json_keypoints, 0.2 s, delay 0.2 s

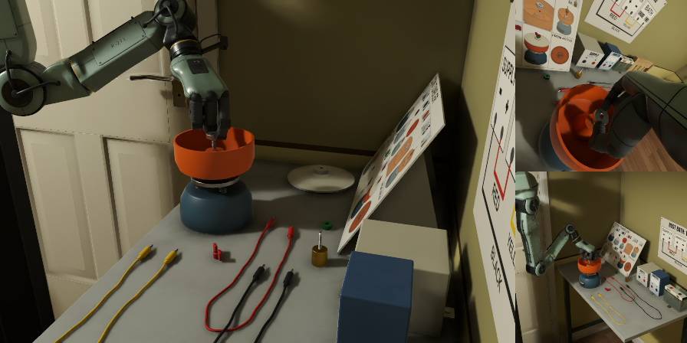R 486 85 177, 3 -4 -100, 73 -68 5, 14, tips 22 33 129, 23 78 131, 8 55 76, -13 52 67. Base. Camera 900 -730 485, -34 86 -38, 93 36 -1
{"arm": {"points": [481.7, 89.9, 296.7, 473.5, 96.7, 176.0, 498.3, 73.8, 177.7], "thumb": [22.5, 33.3, 128.8], "index": [23.2, 77.6, 130.7], "middle": [7.7, 54.6, 75.8], "ring": [-13.4, 52.1, 67.5]}, "base": [0.0, 0.0, 0.000]}

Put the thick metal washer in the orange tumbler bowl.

{"arm": {"points": [482.1, 90.0, 286.7, 478.9, 92.1, 166.3, 493.5, 78.5, 167.3], "thumb": [22.5, 39.3, 126.2], "index": [24.4, 69.4, 127.5], "middle": [7.7, 53.8, 76.3], "ring": [-13.4, 52.2, 67.5]}, "base": [0.1, 0.0, 0.000]}
